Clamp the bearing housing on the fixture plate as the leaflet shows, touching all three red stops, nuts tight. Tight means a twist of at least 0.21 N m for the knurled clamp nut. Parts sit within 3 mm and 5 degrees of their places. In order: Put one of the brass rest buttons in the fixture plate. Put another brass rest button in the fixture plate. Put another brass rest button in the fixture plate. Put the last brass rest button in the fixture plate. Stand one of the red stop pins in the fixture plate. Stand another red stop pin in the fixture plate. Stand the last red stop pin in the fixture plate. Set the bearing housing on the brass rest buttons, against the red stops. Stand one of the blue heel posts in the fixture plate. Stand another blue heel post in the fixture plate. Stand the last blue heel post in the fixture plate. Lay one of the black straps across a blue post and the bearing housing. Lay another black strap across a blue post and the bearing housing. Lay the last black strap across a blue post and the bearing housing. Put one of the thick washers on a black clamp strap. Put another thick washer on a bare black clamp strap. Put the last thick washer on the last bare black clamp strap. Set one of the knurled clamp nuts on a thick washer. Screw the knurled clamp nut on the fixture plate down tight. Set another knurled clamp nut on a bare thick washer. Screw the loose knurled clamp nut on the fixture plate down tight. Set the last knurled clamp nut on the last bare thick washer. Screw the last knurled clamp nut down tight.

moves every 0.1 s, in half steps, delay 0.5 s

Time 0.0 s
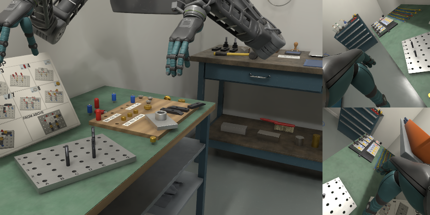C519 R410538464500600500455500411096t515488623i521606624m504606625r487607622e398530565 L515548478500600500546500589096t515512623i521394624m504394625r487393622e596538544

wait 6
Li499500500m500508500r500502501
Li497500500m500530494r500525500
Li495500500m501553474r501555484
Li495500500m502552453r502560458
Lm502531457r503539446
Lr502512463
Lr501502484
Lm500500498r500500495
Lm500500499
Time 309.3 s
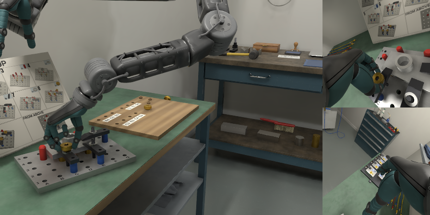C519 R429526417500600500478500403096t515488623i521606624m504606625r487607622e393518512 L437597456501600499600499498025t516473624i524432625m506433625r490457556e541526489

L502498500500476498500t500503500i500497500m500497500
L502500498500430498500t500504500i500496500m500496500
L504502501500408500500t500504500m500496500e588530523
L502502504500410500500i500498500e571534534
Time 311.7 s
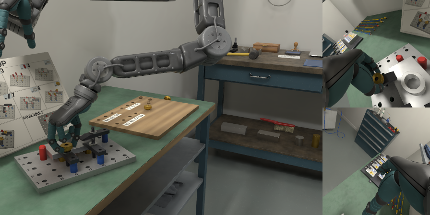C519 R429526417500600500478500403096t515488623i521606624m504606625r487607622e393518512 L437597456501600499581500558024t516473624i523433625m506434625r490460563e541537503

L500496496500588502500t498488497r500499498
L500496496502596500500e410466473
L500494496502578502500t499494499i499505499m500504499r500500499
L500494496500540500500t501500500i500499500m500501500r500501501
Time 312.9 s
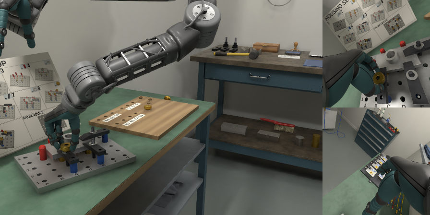C519 R429526417500600500478500402096t515488623i521606624m504606625r487607622e393518512 L437597455500600500590500456031t516475624i524429626m506430625r490459558e529520482

L499502504498414500500m500499500r500501506
L498502502498406500500m501499500r500500505
L498502502498398498500t499496501i500506500m501505500r500500504
L498502500498390498500i500506500
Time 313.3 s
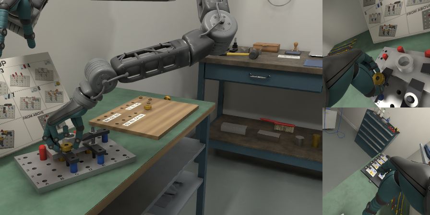C519 R429526417500600500478500402096t515488623i521606624m504606625r487607622e393518512 L437597455500600500599500514033t516477624i524428625m506429625r490459558e542526488

L498502502498398498500m500505500
L500502502498438498500t500497500m500501500
L502500500500478498500t501492498i499503499m500503499r500500498
Lt502487496i499506498m499506497r500500497
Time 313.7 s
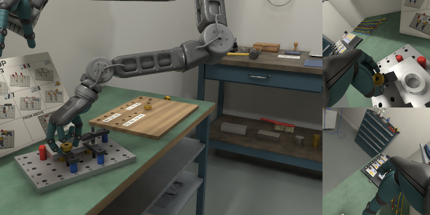C519 R429526417500600500478500403096t515488623i521606624m504606625r487607622e393518512 L437597455499600500571500571035t515478624i524427626m506428625r490460564e542535500

Lt501488497
Lt500488497i499507498m500507498r500500497
L500500500500502500500t500485496i499508498m500507498r500500497
L500500500500518500500
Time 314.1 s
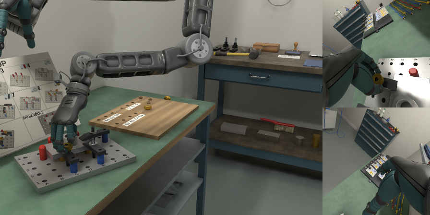C519 R429526417500600500478500403096t515488623i521606624m504606625r487607622e393518512 L437597455499600500521500598027t515475625i524433625m507432625r490460566e528543514

L500500498500558500500i499508498r500499497
L502500498500584500500e566474446
L502498498500572500500r500499497
L502500498500548500500
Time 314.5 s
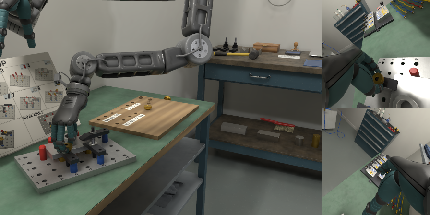C519 R429526417500600500478500403096t515488623i521606624m504606625r487607622e393518512 L437597455500600500521500598025t515473624i524433625m506434625r490460562e528543514

L502500498502536500500t499487497i499507499m500505499r500499498
L502498498502534502500r500499498
L501498496500534502500t499488497
L501500496500534500500t499490498i499505499m500504499r500499499
